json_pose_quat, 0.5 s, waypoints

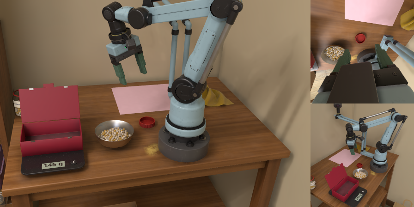R 125 -183 993, -29 3 -96, -90 -36 26, 70. Camera 335 819 1450, -24 -84 -48, -97 25 5
{"arm": {"position": [0.125, -0.183, 0.993], "rotation": [0.069, 0.814, -0.562, -0.130], "gripper": 0.070}}

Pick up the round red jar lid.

{"arm": {"position": [0.099, -0.155, 0.932], "rotation": [0.009, 0.967, -0.117, -0.228]}}
